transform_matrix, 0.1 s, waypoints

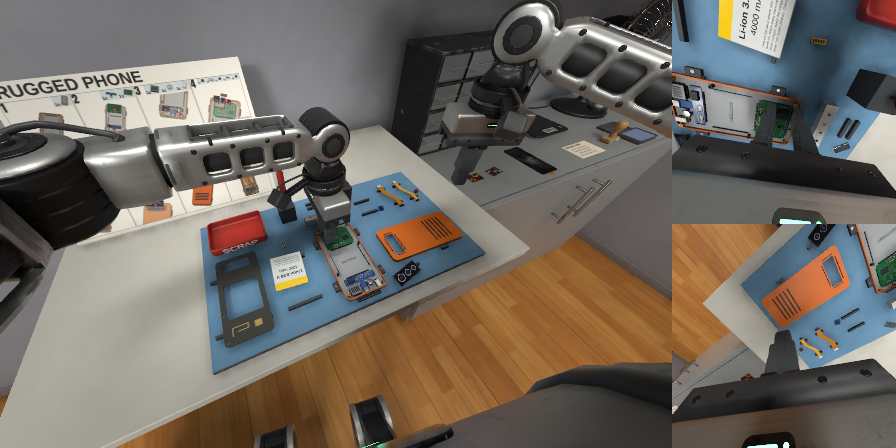R 407 -328 140, 0 0 -100, 24 97 0, 0. L 434 -85 29, 0 0 -100, 99 15 0, 23. Base. Head -15 47. Camera 117 -20 405, 65 -17 -74, -26 -97 0
right matrix: -0.971 0.239 0.001 0.407 0.239 0.971 -0.003 -0.328 -0.002 -0.003 -1.000 0.140; gripper: 0.000
left matrix: -0.153 0.988 -0.001 0.434 0.988 0.153 0.002 -0.085 0.003 -0.001 -1.000 0.029; gripper: 0.023
base: 0.000 0.000 0.000
head: -0.260 0.828

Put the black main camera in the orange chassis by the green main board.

right matrix: -0.971 0.239 0.001 0.406 0.239 0.971 -0.003 -0.328 -0.001 -0.003 -1.000 0.141
left matrix: -0.148 0.989 0.000 0.434 0.989 0.148 0.002 -0.085 0.002 0.000 -1.000 0.034; gripper: 0.021
head: -0.262 0.828
